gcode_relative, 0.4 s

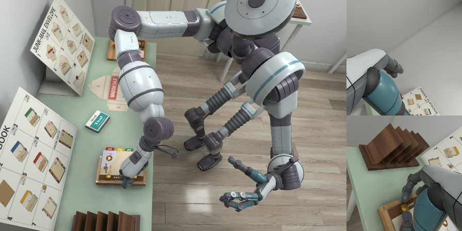R 753 198 831, 1 -1 -100, 99 16 0, 8, tips 18 37 133, 33 74 135, 9 55 90. L 515 418 1033, 65 -76 8, -75 -65 -13, 119, tips 21 13 152, 30 -130 154, 6 -130 154. Base. Camera 928 509 1773, -41 -42 -81, -84 52 15

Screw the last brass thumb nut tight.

T1 G91 G1 X0.0 Y0.0 Z0.0 A0.0 B0.0 C0.0 S0.0
T1 M100 (thumb) 2.1 8.2 -0.5
T1 M100 (index) -1.1 -7.6 -1.3
